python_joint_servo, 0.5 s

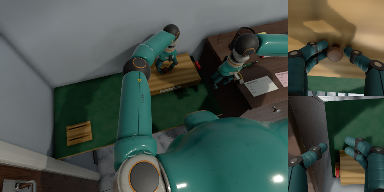R joints 69 71 -53 132 90 -94 -15, 335 -209 159, 0 1 -100, 0 100 1, 33, tips 0 -26 146, 12 25 147, -12 25 146. L joints 98 12 -90 42 -79 81 -42, 543 -26 68, -6 4 -100, -2 -100 -4, 31, tips 0 24 145, 12 -23 146, -12 -25 147. Torso joints 480. Base. Camera 10 218 814, 47 -10 -87, -26 -97 -3
right.servo_j([1.211, 1.240, -0.922, 2.306, 1.574, -1.636, -0.256])
right.gripper.move(0.033)
right.move_thumb(0.000, -0.026, 0.146)
right.move_index(0.012, 0.025, 0.147)
right.move_middle(-0.012, 0.025, 0.146)
left.servo_j([1.703, 0.202, -1.565, 0.741, -1.376, 1.408, -0.731])
left.gripper.move(0.031)
left.move_thumb(0.000, 0.024, 0.145)
left.move_index(0.012, -0.023, 0.146)
left.move_middle(-0.012, -0.025, 0.147)
torso.move(0.480)
base.move(0.000, 0.000, 0.000)

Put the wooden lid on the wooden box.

right.servo_j([1.215, 1.222, -0.930, 2.265, 1.561, -1.638, -0.281])
right.gripper.move(0.034)
left.servo_j([1.721, 0.265, -1.567, 0.864, -1.393, 1.370, -0.652])
left.gripper.move(0.041)
left.move_thumb(0.000, 0.033, 0.146)
left.move_index(0.012, -0.026, 0.146)
left.move_middle(-0.012, -0.026, 0.147)
